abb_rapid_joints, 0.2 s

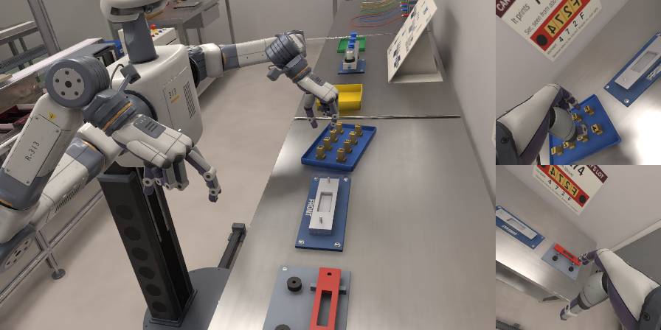R joints -48 78 98 122 96 -101 21, 335 -453 257, 0 0 -100, 100 0 0, 96, tips 15 -12 123, 24 105 124, 6 106 125, -10 40 66, -21 39 60. L joints 86 37 -74 122 59 -90 68, 496 65 117, 0 0 -100, -97 23 0, 18, tips 15 -24 124, 15 -69 125, 6 -44 74, -10 -40 66, -22 -39 60. Torso joints 652. Base. Camera 639 -942 612, -30 81 -51, 95 27 -14
T_ROB_R: MoveAbsJ [-48.1,77.9,97.9,122.4,96.1,-101.2,20.9], vmax, fine, tool0;
T_ROB_R: g_MoveTo 96.0;
T_ROB_R: Set_thumb [15.1,-12.3,123.0];
T_ROB_R: Set_index [23.9,105.3,124.4];
T_ROB_R: Set_middle [6.1,106.3,125.3];
T_ROB_R: Set_ring [-10.1,40.2,66.4];
T_ROB_R: Set_little [-21.2,38.8,59.6];
T_ROB_L: MoveAbsJ [86.0,36.5,-74.3,122.3,59.2,-90.3,68.3], vmax, fine, tool0;
T_ROB_L: g_MoveTo 17.7;
T_ROB_L: Set_thumb [15.2,-23.8,124.4];
T_ROB_L: Set_index [15.3,-69.4,124.9];
T_ROB_L: Set_middle [6.3,-43.5,73.8];
T_ROB_L: Set_ring [-9.8,-40.2,65.7];
T_ROB_L: Set_little [-21.5,-39.0,59.8];
Set_torso [651.9];
Set_base [0.0,0.0,0.0];

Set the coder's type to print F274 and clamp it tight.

T_ROB_R: MoveAbsJ [-48.1,78.0,97.9,122.2,96.0,-101.3,20.7], vmax, fine, tool0;
T_ROB_R: Set_thumb [14.9,-12.0,123.1];
T_ROB_R: Set_index [24.0,105.4,124.3];
T_ROB_R: Set_middle [6.0,106.3,125.3];
T_ROB_R: Set_ring [-10.2,40.3,66.1];
T_ROB_R: Set_little [-20.9,38.8,59.6];
T_ROB_L: MoveAbsJ [82.6,39.7,-77.2,125.7,55.1,-87.3,69.4], vmax, fine, tool0;
T_ROB_L: g_MoveTo 21.2;
T_ROB_L: Set_thumb [15.3,-21.5,124.8];
T_ROB_L: Set_index [14.8,-72.7,125.1];
T_ROB_L: Set_middle [6.2,-43.6,74.2];
T_ROB_L: Set_ring [-9.8,-40.2,66.0];
T_ROB_L: Set_little [-21.4,-39.0,60.2];
Set_base [0.0,0.1,0.0];
